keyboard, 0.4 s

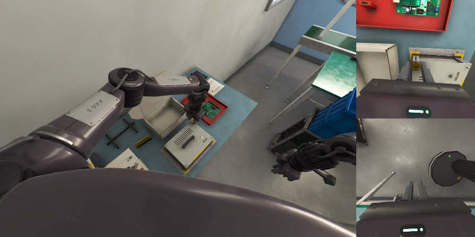R 435 611 111, -1 100 0, -63 -1 -77, 12. L 83 661 398, 0 100 0, 68 0 -73, 31. Base. Head 10 58. Camera 742, 0 85 53, 100 0 0

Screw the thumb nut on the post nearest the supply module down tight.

L> q46
